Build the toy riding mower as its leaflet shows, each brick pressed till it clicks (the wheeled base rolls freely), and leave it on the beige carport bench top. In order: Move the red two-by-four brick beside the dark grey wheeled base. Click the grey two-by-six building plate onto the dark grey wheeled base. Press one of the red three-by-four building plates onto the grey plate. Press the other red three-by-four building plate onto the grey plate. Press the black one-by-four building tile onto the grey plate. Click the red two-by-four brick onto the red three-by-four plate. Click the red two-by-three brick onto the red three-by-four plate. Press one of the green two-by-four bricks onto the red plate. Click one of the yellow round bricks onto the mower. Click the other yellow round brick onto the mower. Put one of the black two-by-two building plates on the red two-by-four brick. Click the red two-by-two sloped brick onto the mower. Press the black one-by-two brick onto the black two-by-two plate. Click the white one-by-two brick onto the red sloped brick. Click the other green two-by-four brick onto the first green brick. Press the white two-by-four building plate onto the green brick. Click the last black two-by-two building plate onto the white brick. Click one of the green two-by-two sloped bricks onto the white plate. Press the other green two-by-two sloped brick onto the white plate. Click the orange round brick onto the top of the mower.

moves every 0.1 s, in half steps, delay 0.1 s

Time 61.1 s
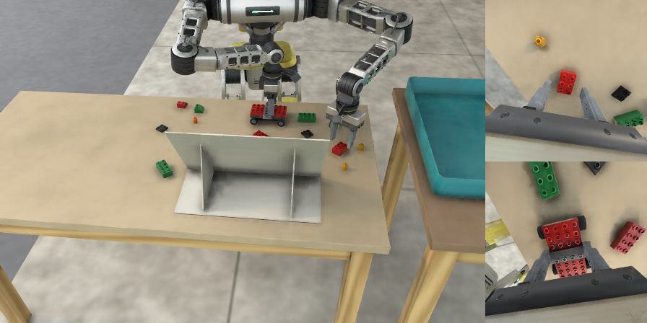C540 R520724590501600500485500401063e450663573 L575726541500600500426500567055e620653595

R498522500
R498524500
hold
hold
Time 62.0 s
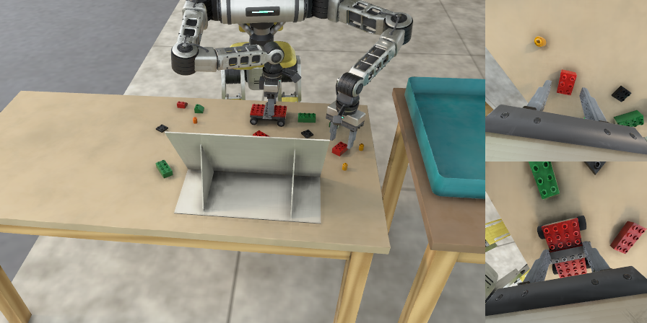C540 R520724590500600500485500401077e450663573 L575726541500600500426500567055e620653595

hold
R502498500
R500486500
R500474500
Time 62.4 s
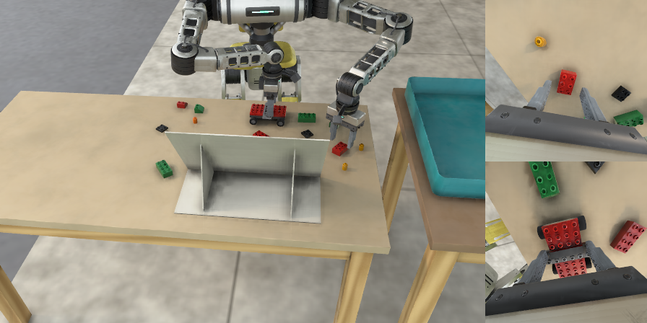C540 R520724590500600500485500401074e450663573 L575726541500600500426500567055e620653595

R500482500
hold
hold
R500500498500500500464
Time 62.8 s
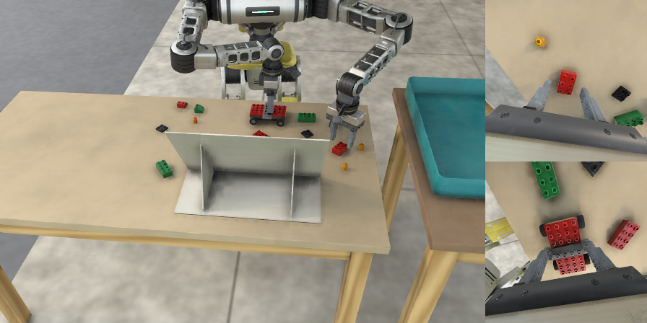C540 R520720590500600500485500401074e450662573 L575726541500600500426500567055e620653595

hold
R500500500
hold
R500504500
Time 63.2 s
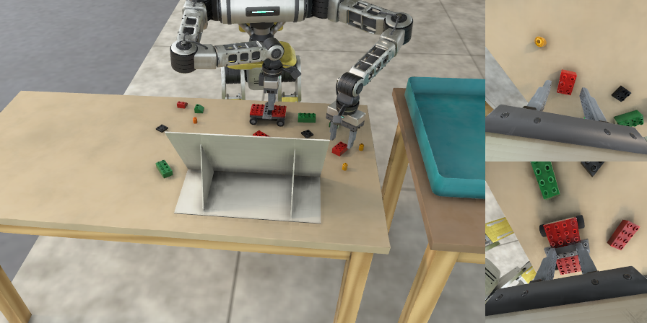C540 R520720590500600500485500401038e450661573 L575726541500600500426500567055e620653595

R498512500
R498520500
R498524500
R500522502
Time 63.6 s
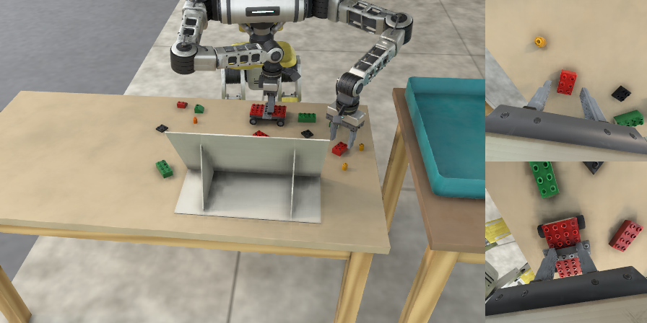C540 R520724589500600500485500401038e450663573 L575726541500600500426500567055e620653595

R500522502
R498524502
R496526502 L500502498
hold
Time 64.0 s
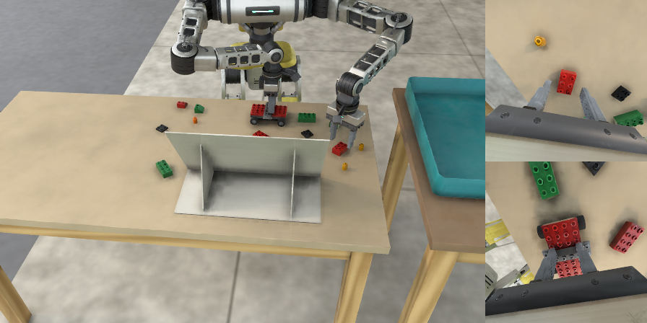C540 R520724589501600500485500401038e450663573 L575726541500600500426500567055e620653595

hold
R496500502
R494478496500494502500
R489464460500466500500
R479468424500436500500
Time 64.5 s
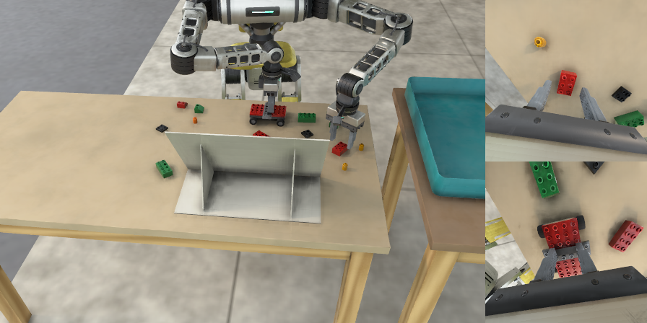C540 R519721588500600500491500400038e448660573 L575726541500600500426500567055e620653595

R474488402500420500500
R472508398500412500540
R472528400500410500540
R476540410500418500540
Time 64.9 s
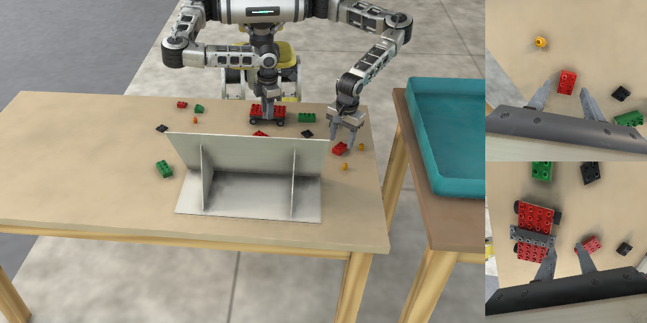C540 R514719567500600500549500413056e442658573 L575726541500600500426500567055e620653595

R485536446500448500517
R494524482
R500510500
R502504502
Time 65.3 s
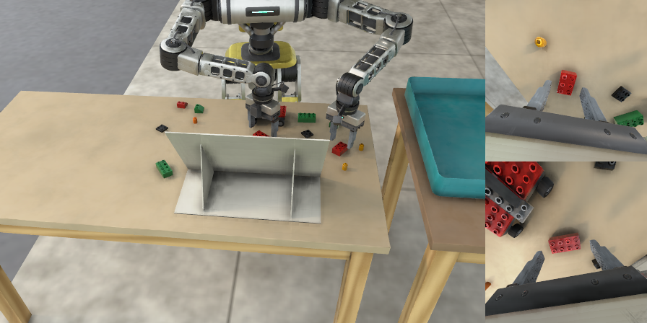C540 R511726557500600500574500432088e442660574 L575726541500600500426500567055e620653595

hold
hold
R500514504500504500500
R500526506500508500500
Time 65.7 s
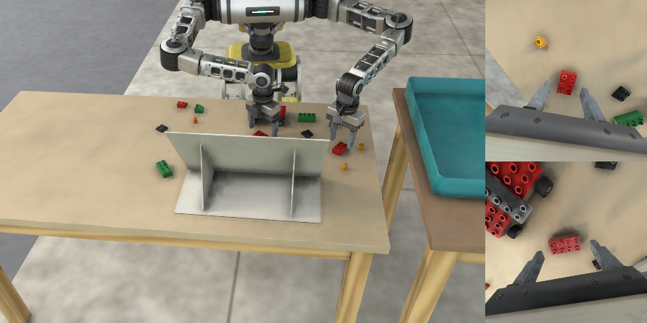C540 R511727557500600500573500431088e442661574 L575726541500600500426500567055e620653595

R500528504
R500524500
R500516500
R500510500500500500460
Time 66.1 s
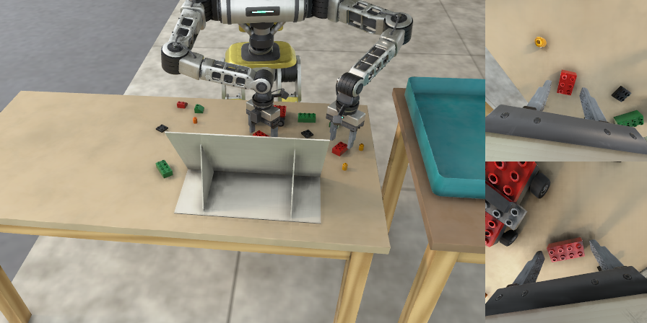C540 R511732558500600500571500430088e442663574 L575726541500600500426500567055e620653595

R500504500500500500460
R500502500500500500460
R500500500500500500490
R500494502500502500490
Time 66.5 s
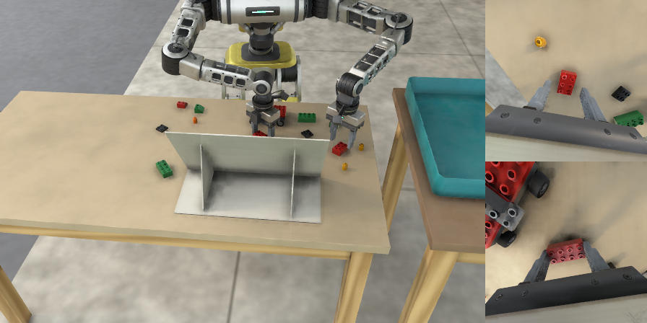C540 R511733558500600500571500430062e442664574 L575726541500600500426500567055e620653595

R500460508500510500490
R502426520500522500500
R503430550500544500500
R503454576500564500500
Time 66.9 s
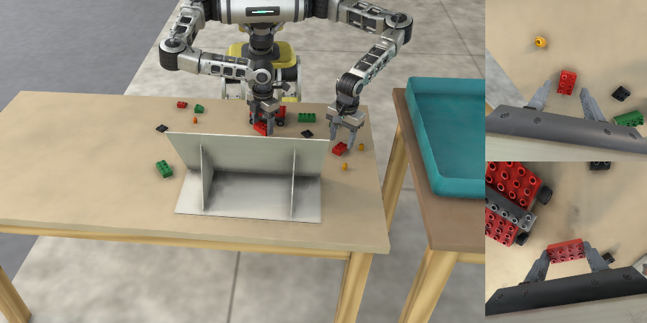C540 R511721564500600500557500418062e440659574 L575726541500600500426500567055e620653595

R502474590500572500500
R504486594500574500500
R502500596502574500500
R502510590502570500500e518514498
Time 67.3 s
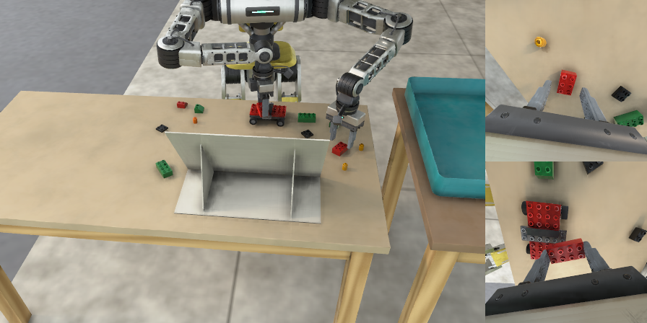C540 R512718584500600499505499400062e440659574 L575726541500600500426500567055e620653595

R503512554502544500500e516510498
R502512518
hold
R500502498500500500500
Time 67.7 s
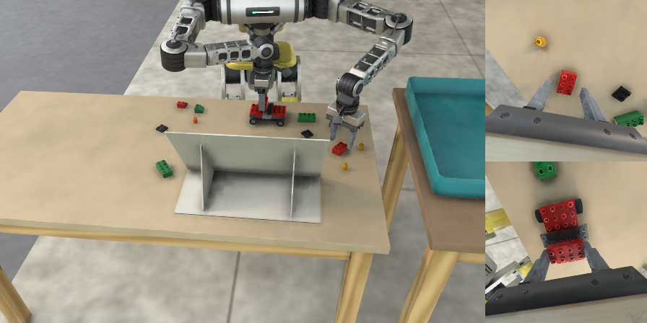C540 R512720591500600500486500401062e442661574 L575726541500600500426500567055e620653595

hold
R500500500
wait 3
R500508498 L498514500
R500514498 L498526498
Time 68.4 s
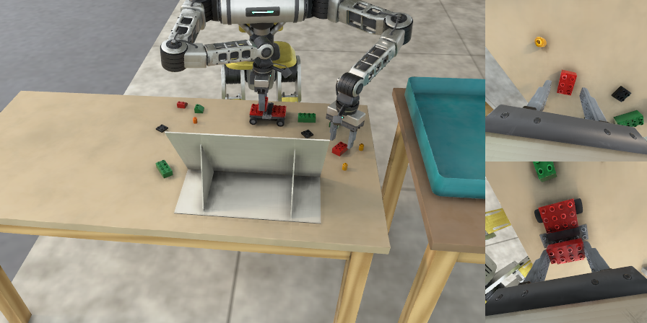C540 R512720591500600500486500401062e442661574 L575726541500600500426500567055e620654595

R502512498 L498528498
L500524500
R504502500 L500518502
L500510500
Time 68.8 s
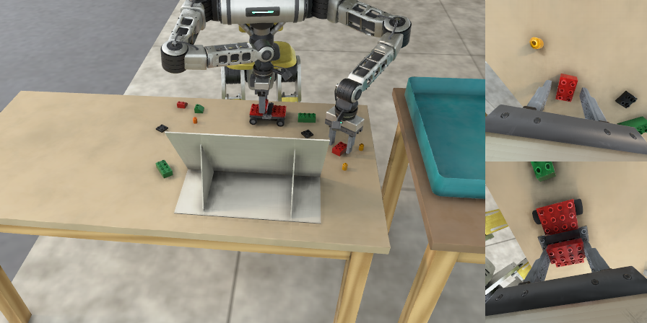C540 R513722590500600500486500401062e443662574 L575732541500600500426500567055e619656594

R502500500
R502500500
R502504502 L500500500
R500506504
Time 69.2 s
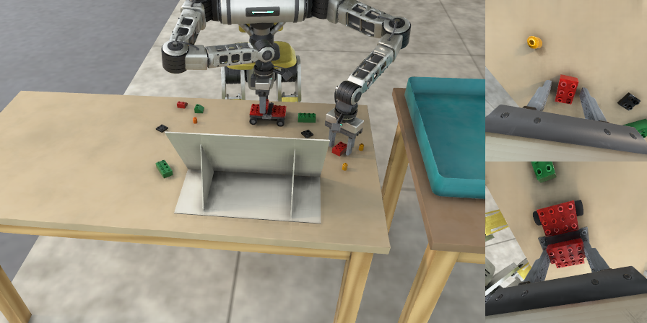C540 R513722591500600500486500401062e443662574 L574733541500600500426500567055e619656594

R500504502
R500506500
R500518500
R498530500
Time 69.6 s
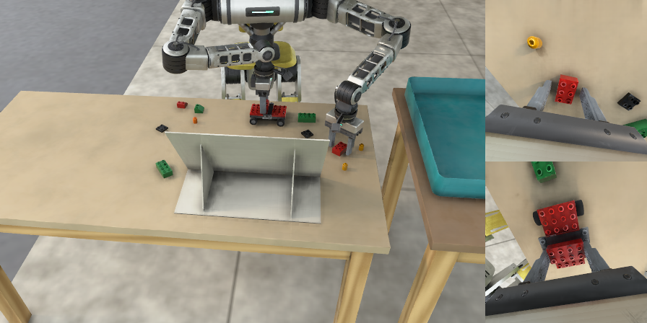C540 R513723591500600500486500401062e443663574 L574733541500600500426500567055e619656594

R496530500
hold
hold
hold
